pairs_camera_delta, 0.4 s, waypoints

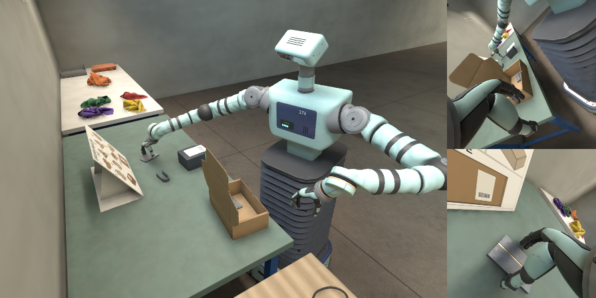R -439 37 1529, 5 87 50, -80 -26 53, 69, tips 13 -2 104, 18 80 105, 3 80 105. L 279 206 881, 4 86 50, 71 33 -63, 49, tips 13 -9 104, 17 -70 105, 3 -70 105. Base. Camera 1576, -4 -87 -50

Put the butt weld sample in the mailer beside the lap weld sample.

R: position x=+1 y=+7 z=+5 rotation rx=+0.1 ry=-0.1 rz=+0.2 grip=-1 thumb thumb_x=+0 thumb_y=+0 thumb_z=+0 index index_x=+0 index_y=+0 index_z=+0 | L: position x=+1 y=+0 z=+0 rotation rx=+0.0 ry=+0.0 rz=+0.1 grip=+1 thumb thumb_x=+0 thumb_y=+0 thumb_z=+0 middle middle_x=+0 middle_y=-1 middle_z=+0 | base forward=+0 left=+0 turn_left=+0.0
